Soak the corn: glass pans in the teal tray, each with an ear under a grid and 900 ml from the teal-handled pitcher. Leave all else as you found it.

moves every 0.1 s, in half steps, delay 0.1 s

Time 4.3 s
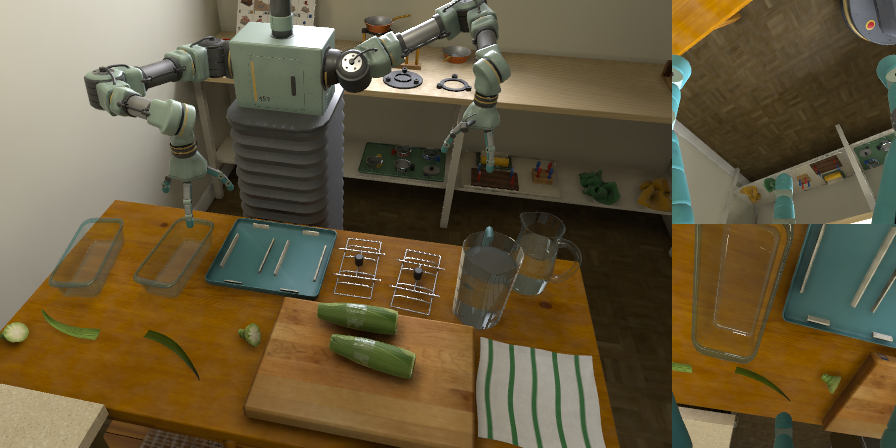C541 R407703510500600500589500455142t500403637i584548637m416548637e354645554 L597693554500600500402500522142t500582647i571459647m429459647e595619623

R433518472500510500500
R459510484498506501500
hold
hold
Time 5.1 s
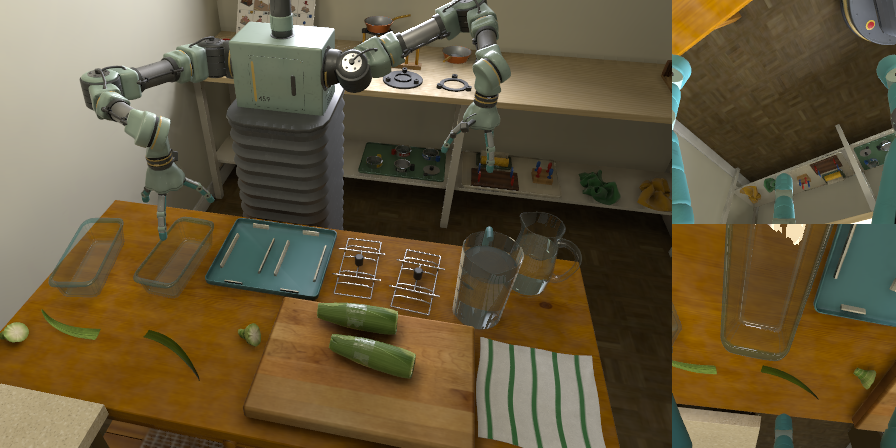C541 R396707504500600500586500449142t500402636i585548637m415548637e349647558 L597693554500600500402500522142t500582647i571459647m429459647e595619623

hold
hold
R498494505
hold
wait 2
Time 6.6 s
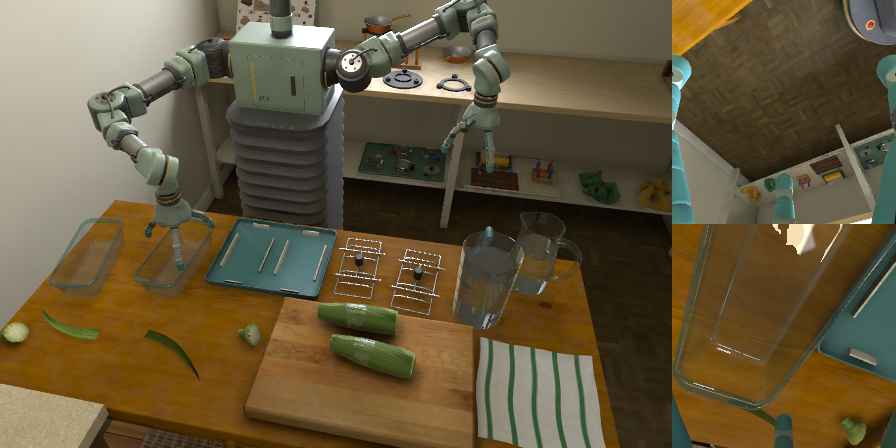C541 R395735504500600501596500472142t500402636i585548637m415548637e350664557 L597693554500600500402500522142t500582647i571459647m429459647e595619623

R497540504
R497520504
hold
R499500503
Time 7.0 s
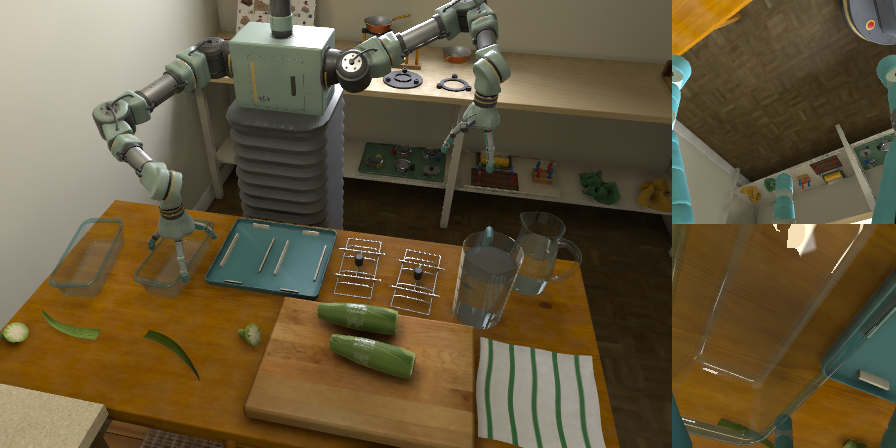C541 R395744504500600501596500474142t500402636i585548637m415548637e351669557 L597693554500600500402500522142t500582647i571459647m429459647e595619623

hold
hold
Rt500505504i495498504m505498504
Ri495497504m505497504
Rt500506504i494497504m506497504
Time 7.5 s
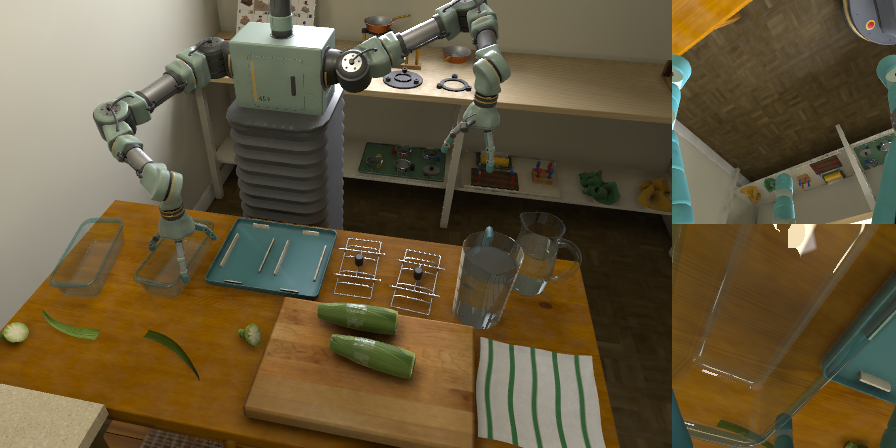C541 R395745504500600500596500474142t500404638i583548638m417548638e352670557 L597693554500600500402500522142t500582647i571459647m429459647e595619623

Rt500506503i495497504m506497504
Rt500501500i495497504m505497504
Rt500499499
Ri494496504m505496504
Ri493496504m507495504
Ri493496504m507495504
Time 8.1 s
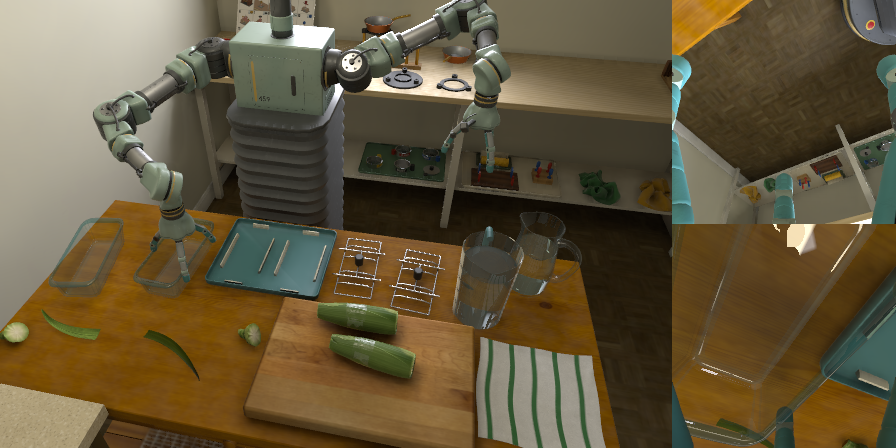C541 R396744504500600500596500474142t500406639i577545643m422546642e351670557 L597693554500600500402500522142t500582647i571459647m429459647e595619623

Rm506495504
Ri495496503m505496503
Ri495495502m505496503
R495500503500500500500m505496503
Ri496496502
Ri499498502
hold
Ri497497502m504496503
Ri494495502
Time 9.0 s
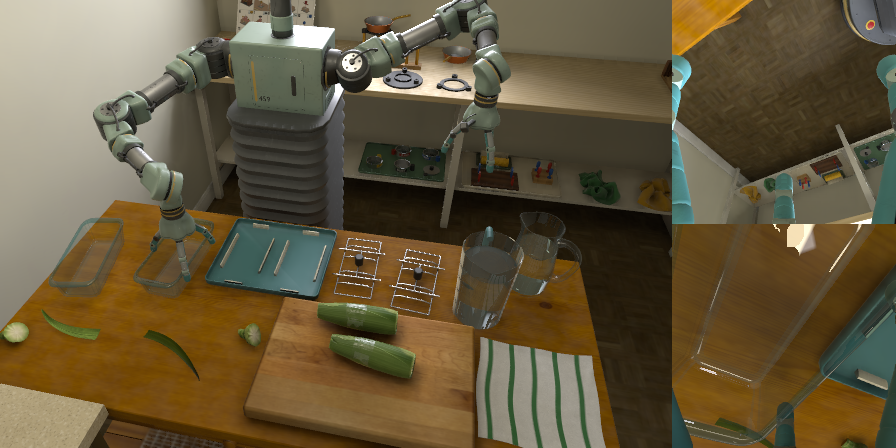C541 R396744504500600500597500474142t500406639i574545644m425545644e351670557 L597693554500600500402500522142t500582647i571459647m429459647e595619623

Rm500498500
Ri497496502
Ri496496502
Ri493494502
Ri493494502m499499500
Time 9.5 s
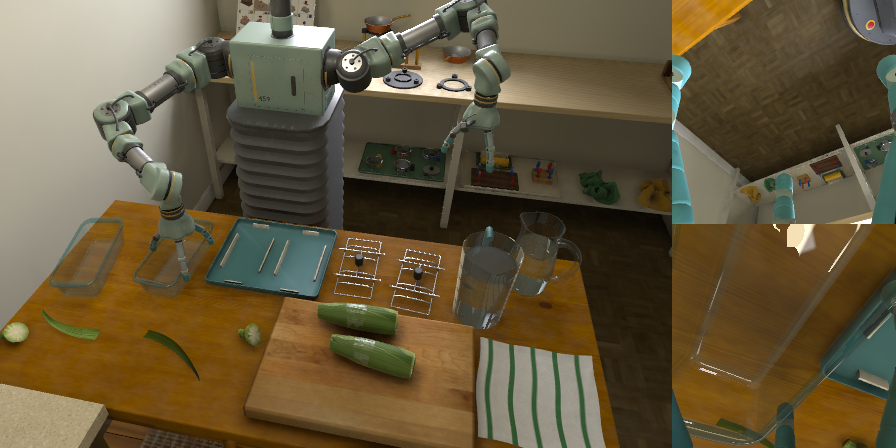C541 R396744504500600500596500474142t500405639i572543645m425545643e351670557 L597693554500600500402500522142t500582647i571459647m429459647e595619623

Ri494495501
Ri494495501
Ri494495501
Ri494495501
Ri494494501
Ri494494501
Rt500507504i495495502m504498502
Rt500514507i488491503m512493505
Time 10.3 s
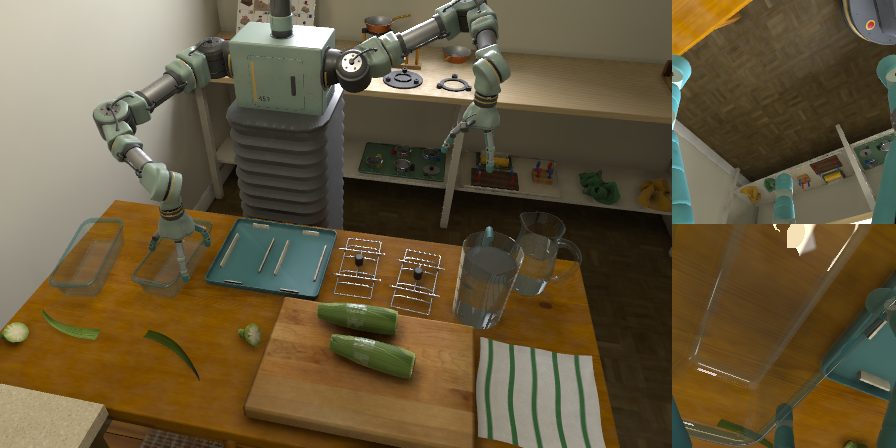C541 R395744504500600500596500474142t500404638i562538645m424544643e351670557 L597693554500600500402500522142t500582647i571459647m429459647e595619623

Rt500520509i480486504m520488507
Rt500521509i476483503m519488506
Ri481483503m513489505
Ri487483502m507490503
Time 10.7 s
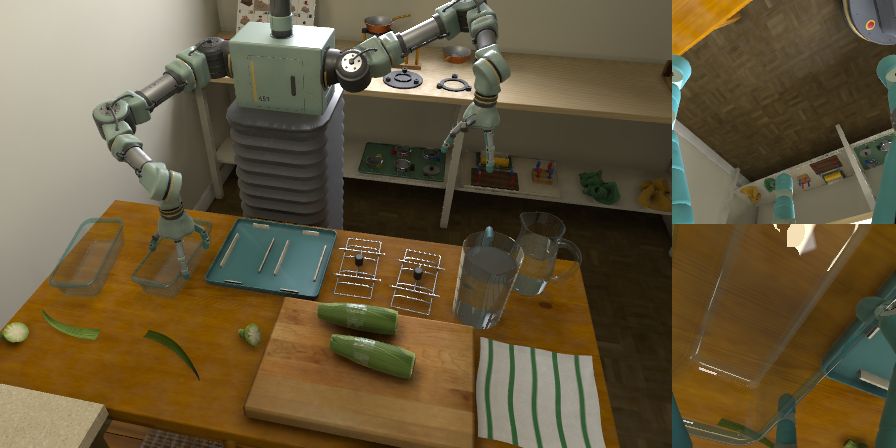C541 R395744504500600500596500474141t500406639i553537647m436541647e351669557 L597693554500600500402500522142t500582647i571459647m429459647e595619623

Ri485484502m512489504
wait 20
R500500504
R502484504
R504466505
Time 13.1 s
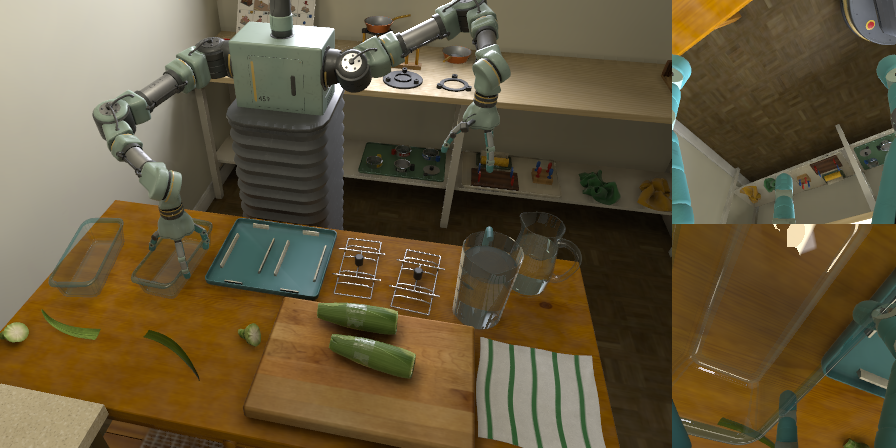C541 R395744504500600500596500474138t500405639i551538647m439540648e351669557 L597693554500600500402500522142t500582647i571459647m429459647e595619623

R517436503
R535414503498498501500
R568414507
R595436512
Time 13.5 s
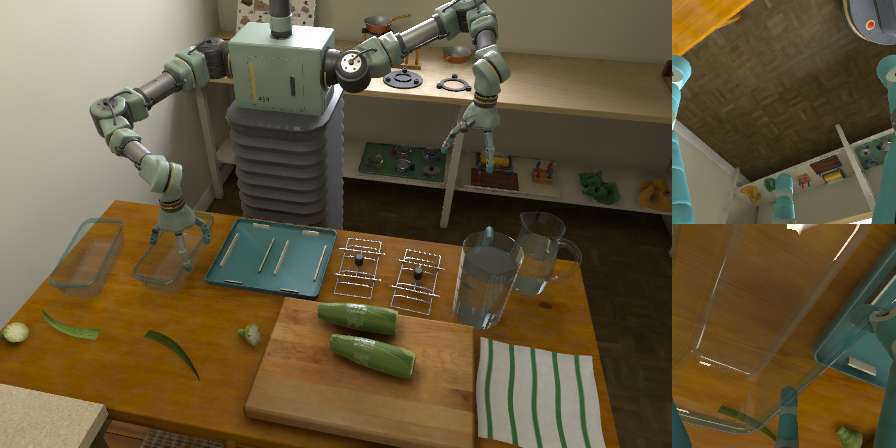C541 R398736504501600500597499474134t500405639i548538647m444538650e351665556 L597693553500600501402500522142t500582647i571459647m429459647e595619623

R614464511501498502500
R620482508501496502500
R620490508
R619490511
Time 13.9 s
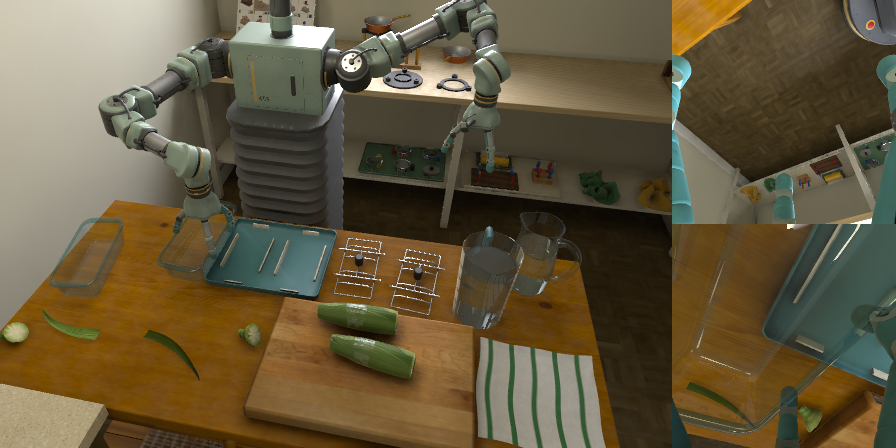C541 R418728505500600500597500476134t500405639i548538647m444538650e362661549 L597693554500600500402500522142t500582647i571459647m429459647e595619623

R620490513500498500500
R620490513
R620490513500496500500
R622490512
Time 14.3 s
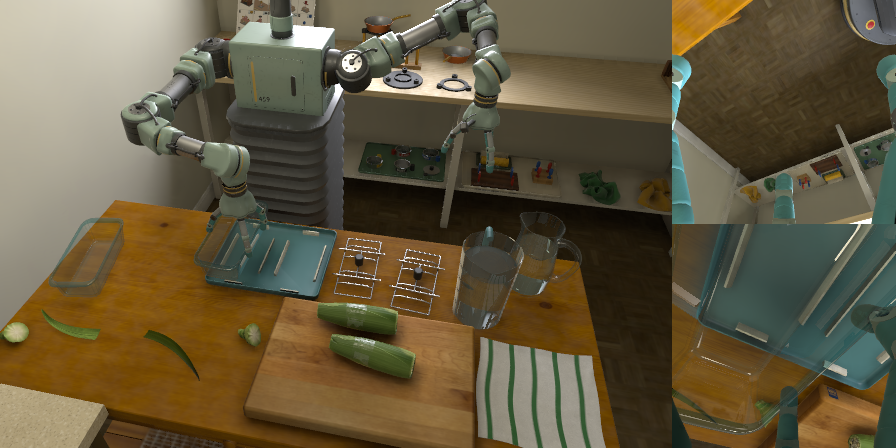C541 R440728507500600500597500477134t500405639i548538647m444538650e378662542 L597693554500600501402500522142t500582647i571459647m429459647e595619623

R622490512i490481501
R621490510498498501500
R616494510
R608500512498498501500
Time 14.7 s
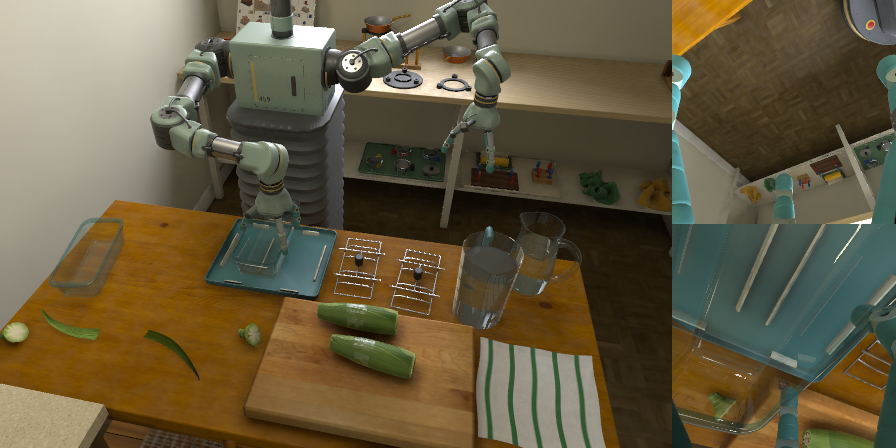C541 R463728508500600500598500478134t500405639i548538647m444539650e398663537 L597693554500600500402500522142t500582647i571459647m429459647e595619623

R581512512 L497496504
R551520509500498500500
R522516505t501521508m503490501
hold
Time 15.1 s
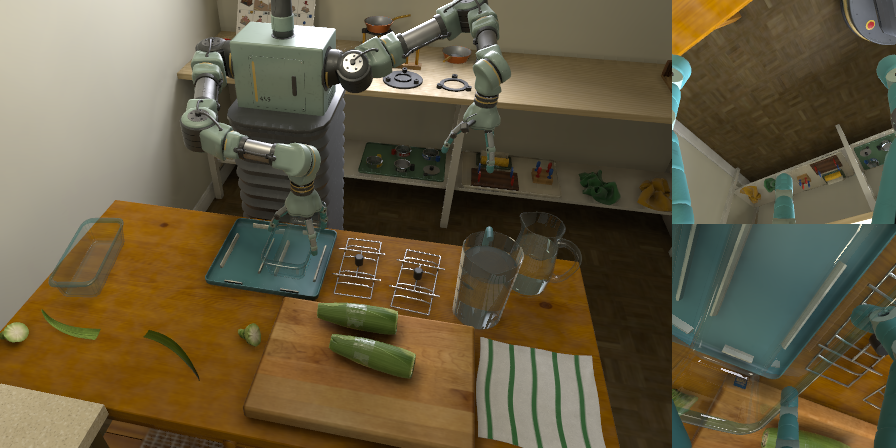C541 R480731510500600500598500479134t500405639i548538647m444539650e414665537 L597693554500600500402500522142t500582647i571459647m429459647e595619623

hold
hold
hold
R498492505499500503500t501521508i491480501m502490502
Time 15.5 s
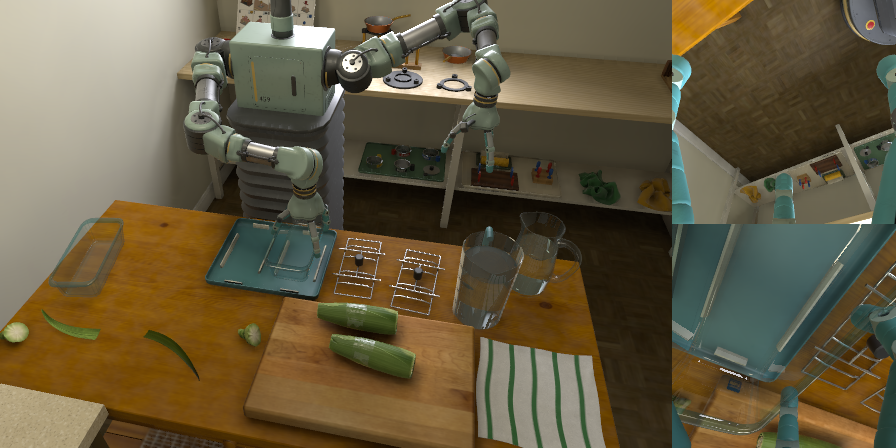C541 R480732509501600500598499480133t500405639i548538647m444539649e415666538 L597693554500600501402500522142t500582647i571459647m429459647e595619623

hold
R497500504
R498516501497500504500
R498530501495500504500
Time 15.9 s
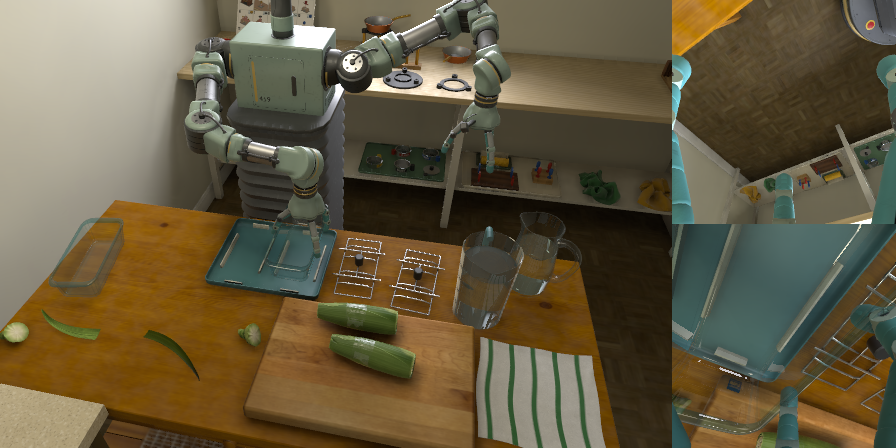C541 R481733510500600499598500480134t500405639i548538647m444539650e415666538 L597693554500600500402500522142t500582647i571459647m429459647e595619623

R499532503494500505500
R497526504
R498520505
R497514504
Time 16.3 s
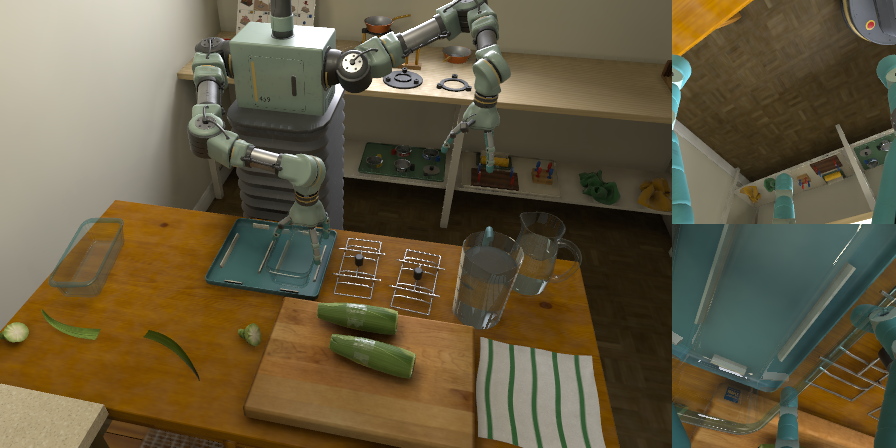C541 R481739509498600497598501480134t500405639i548538647m444539650e417670538 L597693554500600500402500522142t500582647i571459647m429459647e595619623

R497512504
R495510504
R495506504t501521509i492479501m503489502
hold
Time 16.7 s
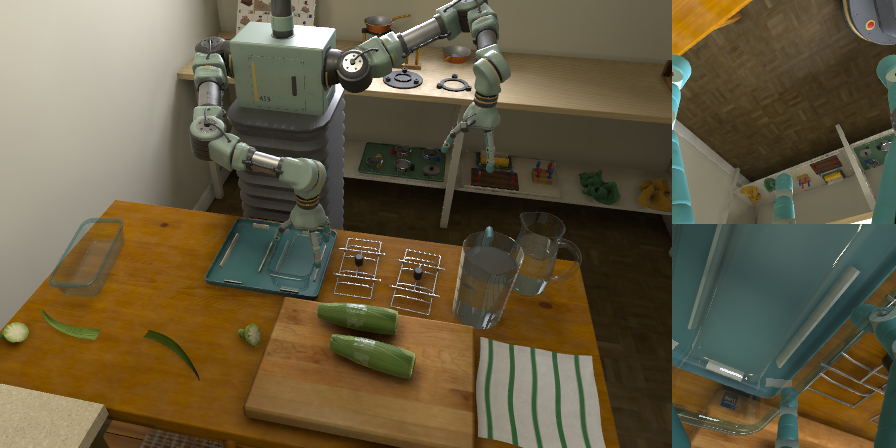C541 R481742509499600496598501480134t500405639i548538647m444539650e417672539 L597693554500600500402500522142t500582647i571459647m429459647e595619623

hold
hold
hold
hold
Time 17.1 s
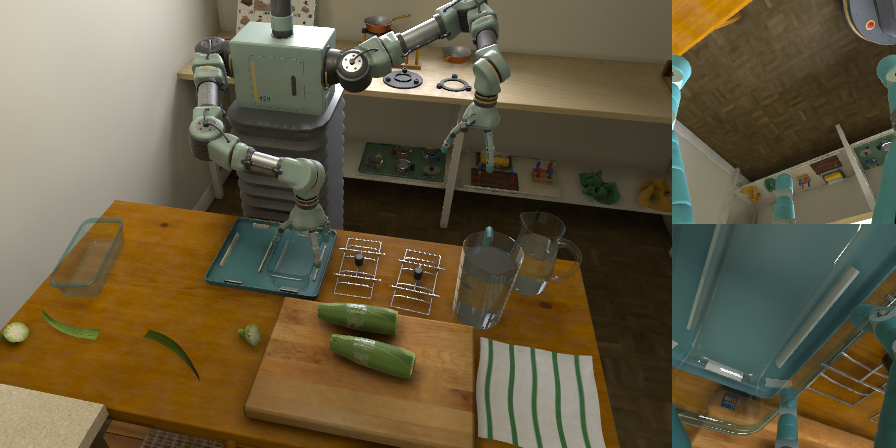C541 R481742509499600496598500480134t500404639i548538647m443538650e417672539 L597693554500600500402500522142t500582647i571459647m429459647e595619623

hold
Rt501522509m503490501
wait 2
R499492503501500502500
Rt501522509m501490501
Rt501522509i493479501
Rt501523509
R497492504t501523509
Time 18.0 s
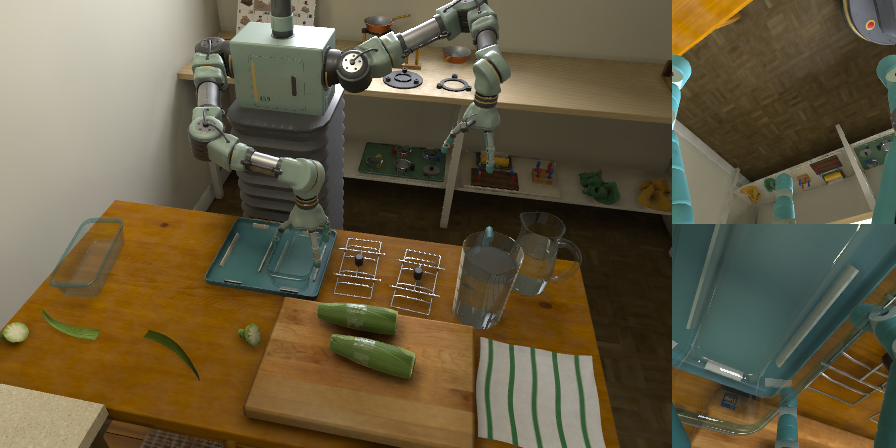C541 R481742509499600496598500480133t500404638i548537647m444538649e416672539 L597693554500600501402500522142t500582647i571459647m429459647e595619623

Rt501523509
Rt501523509
Rt501523509
Rt501521509i491482501m501493501
R499496503500500500500t501510505i495493501m500496501
Rt500499500i500500501m499500500
Rt500499499i502500500m499501500
R499496503500500500500t500498499i503501500m498501500
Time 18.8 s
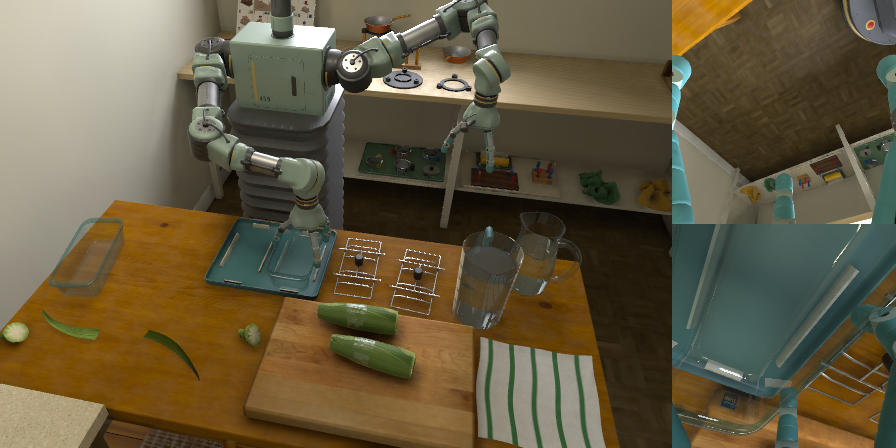C541 R481742509500600496598499480135t500403638i548538647m443538649e416672539 L597693554500600500402500522142t500582647i571459647m429459647e595619623

Rt500498499i504501500m496502500
Ri515505500m489504498
Rt500496497i529509493m480507492
Rt500494494i530509489m477509487
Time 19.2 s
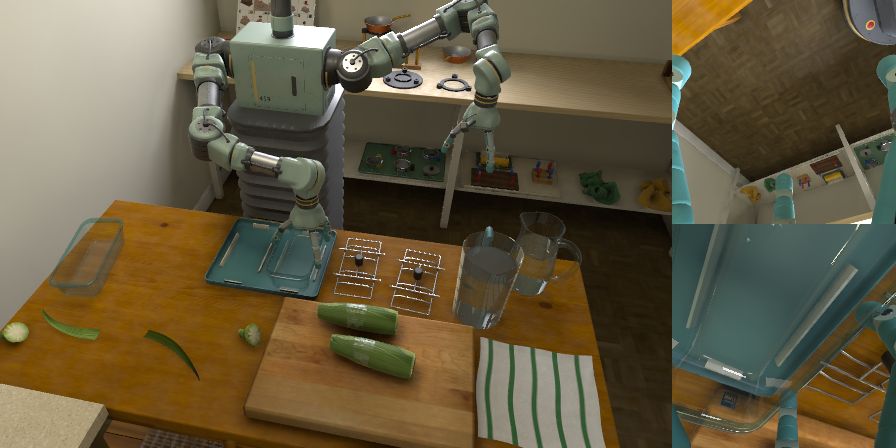C541 R481742509500600496598499480142t500400636i554541648m439541649e416672539 L597693554500600500402500522142t500582647i571459647m429459647e595619623

Rt500498498m483506490
R497498504t500503501m491504493
Rt500506504i504501497m496501497
hold
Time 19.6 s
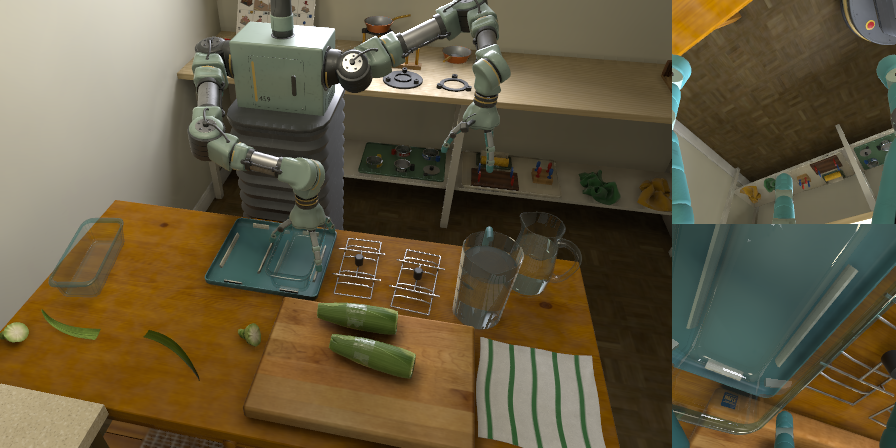C541 R481742509500600496598500480142t500397633i583549638m417548638e416672539 L597693554500600500402500522142t500582647i571459647m429459647e595619623

hold
hold
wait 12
R497488504501500502500
R497472504
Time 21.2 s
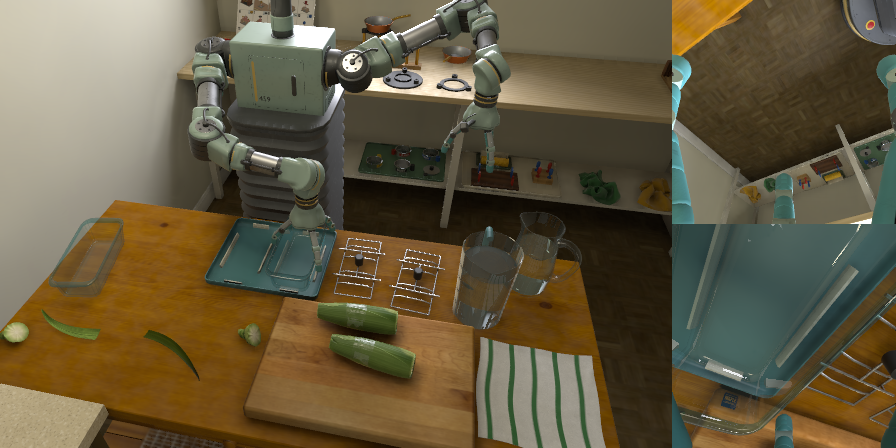C541 R481742509500600496598500480142t500402636i585549636m415549636e416672539 L597693554500600500402500522142t500582647i571459647m429459647e595619623

R484456503
R463446502
R429450501500498500500
R398460501
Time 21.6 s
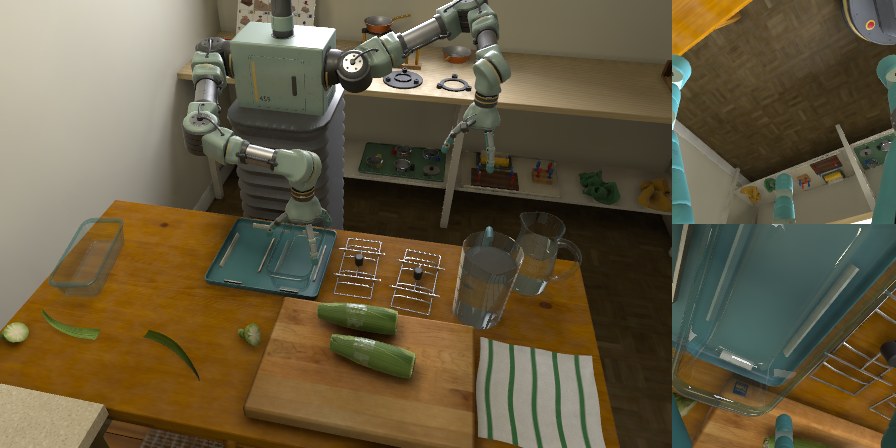C541 R477734509499600496598501480142t500402636i585549636m415549636e413668538 L597693554500600500402500522142t500582647i571459647m429459647e595619623

R376472500
R369474501502498499500
R369476501502496499500
R369474501
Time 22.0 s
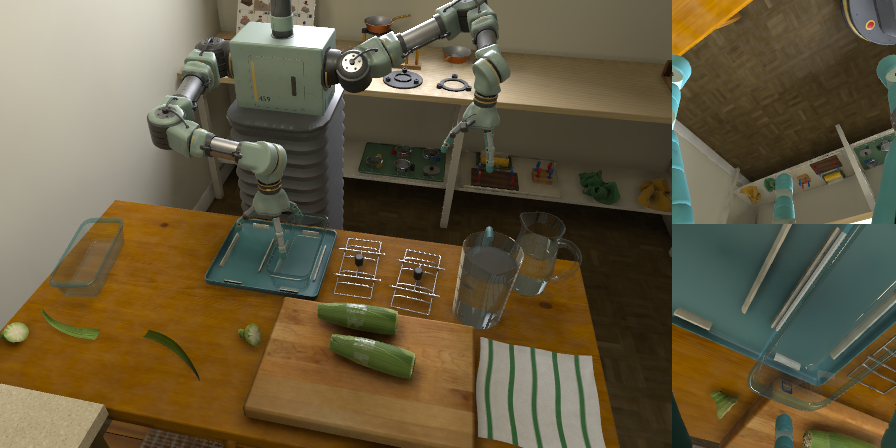C541 R455729509499600496598500481142t500402636i585549636m415549636e393663538 L597693554500600500402500522142t500582647i571459647m429459647e595619623

R371474500501496502500
R371474500
R369474501503496501500
R369474499
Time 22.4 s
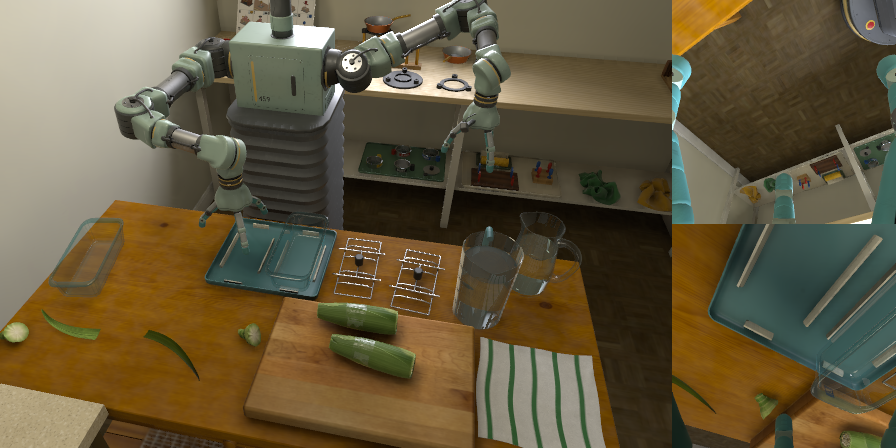C541 R431725509499600497599500484142t500402636i585549636m415549636e372659544 L597693554500600500402500522142t500582647i571459647m429459647e595619623

R369476499
R369476501502498499500
R369476501503496501500
R369476501
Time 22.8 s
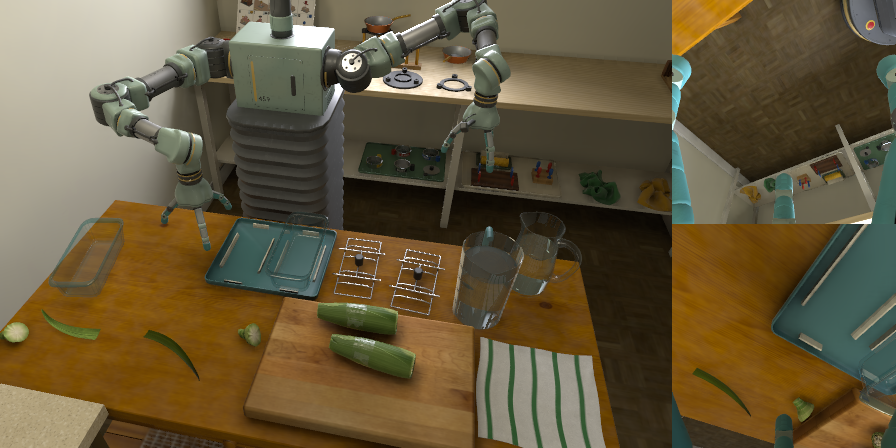C541 R407721508500600498599500485142t500402636i585549636m415549636e355655553 L597693554500600500402500522142t500582647i571459647m429459647e595619623

R369474499
R369474499500498500500
R369474499500496500500
R369476501
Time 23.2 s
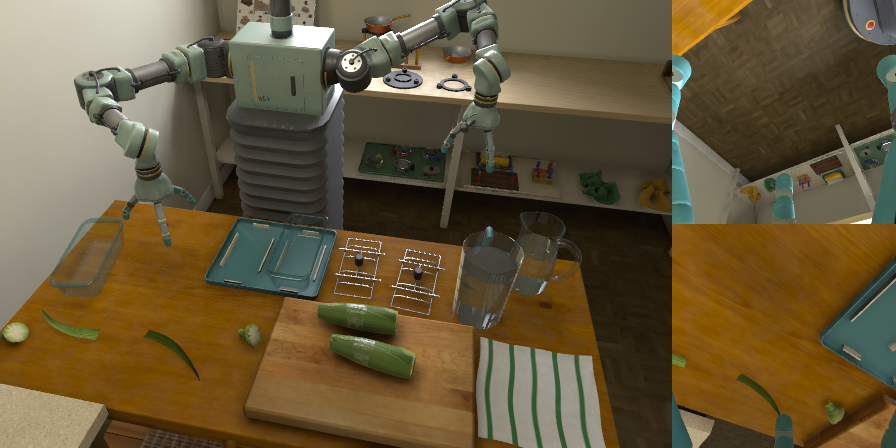C541 R383716508500600499599500487142t500402636i585549636m415549636e342651564 L597693554500600500402500522142t500582647i571459647m429459647e595619623

R369476501501496502500
R369474501
R371480500503498501500
R373486500502498499500
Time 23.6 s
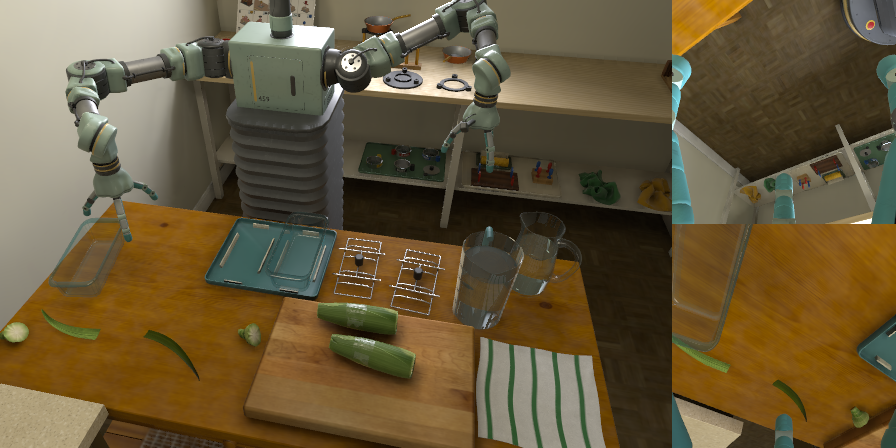C541 R358712507499600499599501490142t500402636i585549636m415549636e335648573 L597693554500600500402500522142t500582647i571459647m429459647e595619623

R391500500
R414510502500498500500
R448514503
R475508503
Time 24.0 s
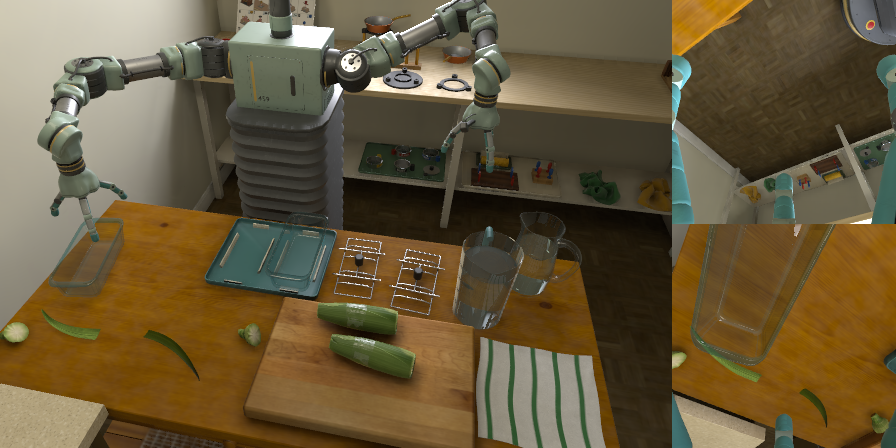C541 R340713507500600500600500491142t500402636i585549636m415549636e332648577 L597693554500600500402500522142t500582647i571459647m429459647e595619623

hold
hold
hold
hold
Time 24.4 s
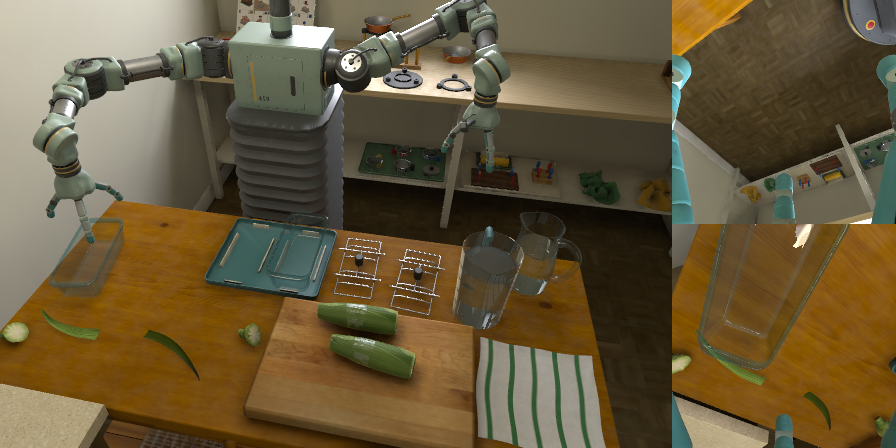C541 R338714507500600500600500491142t500402636i585549636m415549636e331648577 L597693554500600500402500522142t500582647i571459647m429459647e595619623

R498516501500498500500
R496538500500494500500
R494566496500492500500
R491584495498490501500
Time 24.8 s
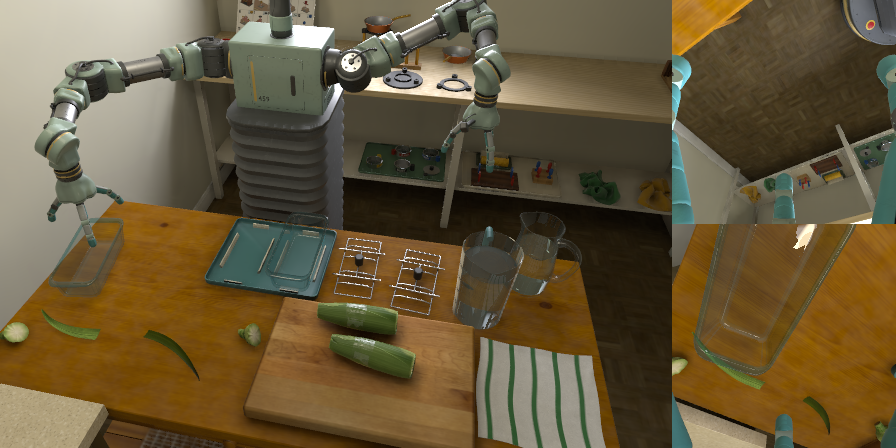C541 R337718507500600501600500493142t500402636i585549636m415549636e332650577 L597693554500600500402500522142t500582647i571459647m429459647e595619623

R490596494498490501500
R491594495498490501500
R495580498
R496564502
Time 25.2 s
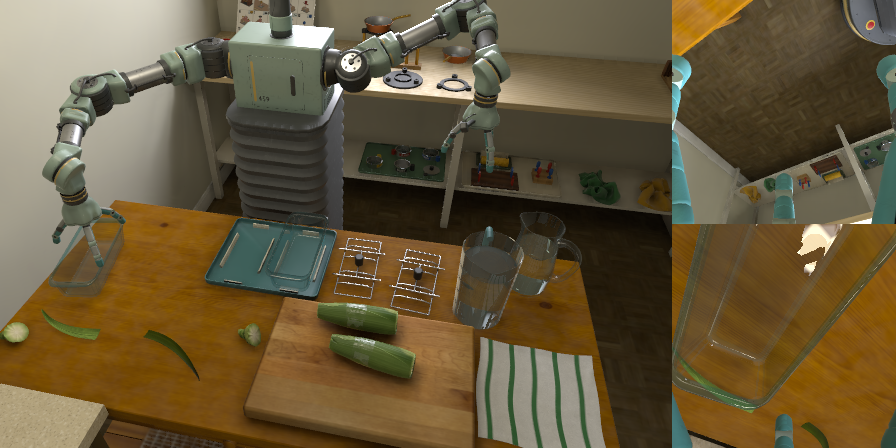C541 R336735505499600500600501499142t500402636i585549636m415549636e333659574 L597693554500600500402500522142t500582647i571459647m429459647e595619623

R499546503
R499532503
R501516502
hold
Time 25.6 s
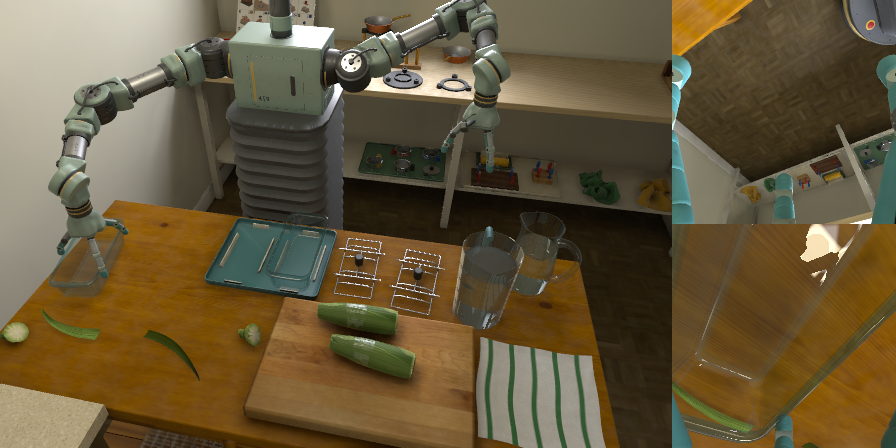C541 R336744505499600500600501500142t500402636i585549636m415549636e334665573 L597693554500600500402500522142t500582647i571459647m429459647e595619623

hold
hold
Rt500505504i496497503m503498503
Rt500506504i495497504m504498503
Rt500506505m504498504
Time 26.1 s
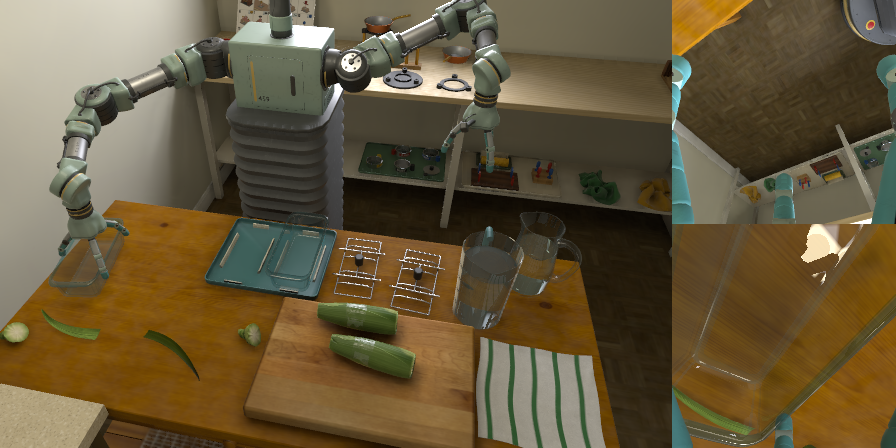C541 R336745505499600500600501500142t500404638i583548638m417548638e335666573 L597693554500600500402500522142t500582647i571459647m429459647e595619623

Rt500501500i496498503m504498503
R499498503i496498503m504498503
Ri496497503m506497504
hold
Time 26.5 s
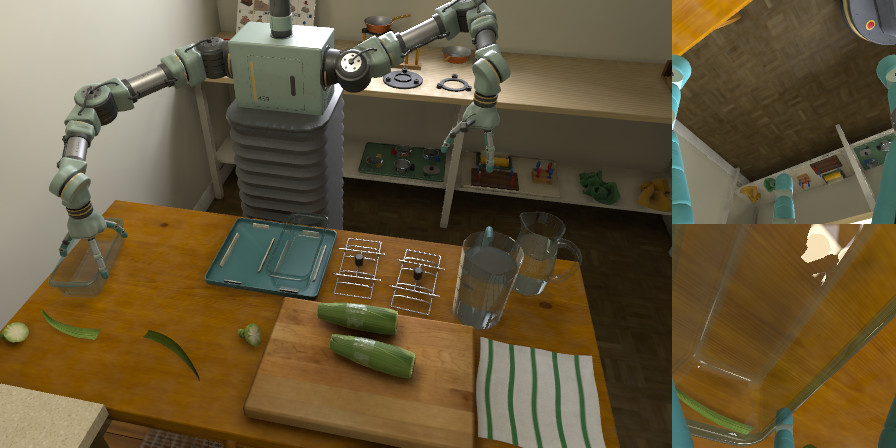C541 R336744505499600500600501500142t500406639i579546641m421546641e335666573 L597693554500600500402500522142t500582647i571459647m429459647e595619623

Ri496497503m505497503
Rm505496503
Ri496497503
Ri496497503m504497503
Ri495497503
Ri495496503m504497503
Ri495496503m505496502
Rm506495502
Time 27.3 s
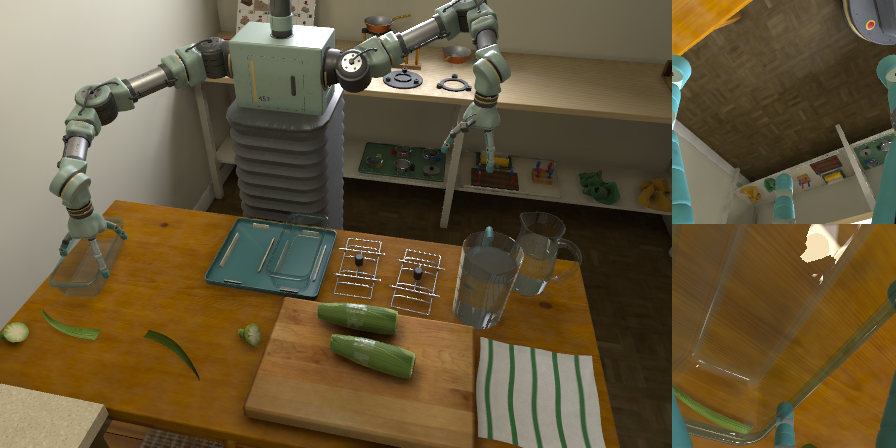C541 R336744505499600500600500500142t500405638i574544644m427544645e335666573 L597693554500600500402500522142t500582647i571459647m429459647e595619623

Ri495496502
Rm502498501
Rt500501501m507495502
Ri499498502
Ri503500499m507494502
Rm506494501
Rm506494501
hold
Ri501499500m507494502
Rm507494502
hold
Rm507493502
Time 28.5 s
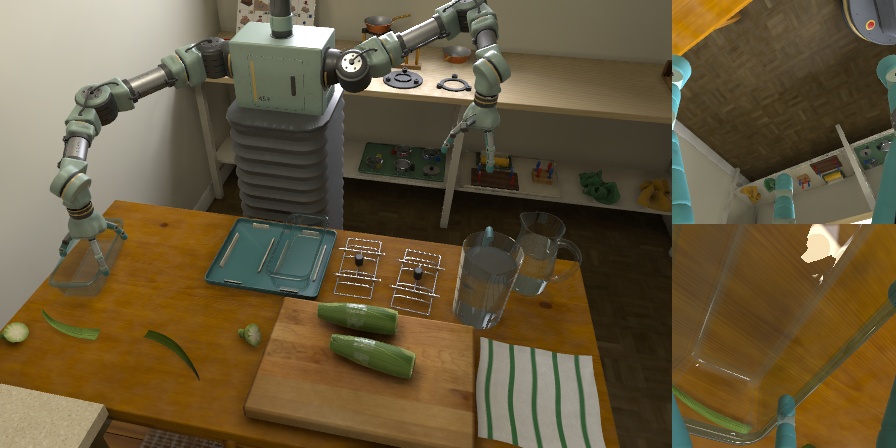C541 R336744505499600500600501500142t500404638i576545643m437539645e335666573 L597693554500600500402500522142t500582647i571459647m429459647e595619623

hold
Rt500509505i496497502
Rt500516508i488492506m513489504
Rt500521509i480487507m521485503
Rt500522509i479486507m524482503
Ri484487505m520482502
